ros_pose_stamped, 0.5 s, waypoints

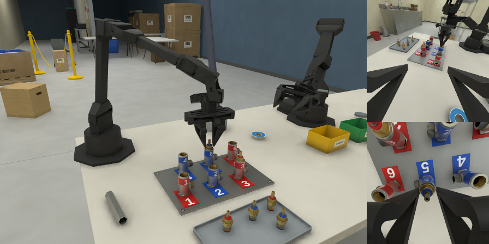R 280 -162 87, 0 0 -100, 2 -100 0, 28. L 251 132 160, 34 -86 -37, -92 -39 6, 66. Camera 918 -468 440, -88 30 -37, 33 95 0
right_pose: {position: {x: 0.2796, y: -0.1615, z: 0.0870}, orientation: {x: 1.000, y: 0.008, z: 0.000, w: 0.001}}
right_gripper: {position: 0.0279}
left_pose: {position: {x: 0.2514, y: 0.1324, z: 0.1597}, orientation: {x: 0.699, y: -0.445, z: 0.454, w: 0.329}}
left_gripper: {position: 0.0660}

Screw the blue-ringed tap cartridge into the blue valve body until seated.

right_pose: {position: {x: 0.2793, y: -0.1618, z: 0.0869}, orientation: {x: 0.998, y: 0.065, z: 0.000, w: 0.000}}
right_gripper: {position: 0.0162}
left_pose: {position: {x: 0.2516, y: 0.1321, z: 0.1597}, orientation: {x: 0.698, y: -0.444, z: 0.455, w: 0.330}}
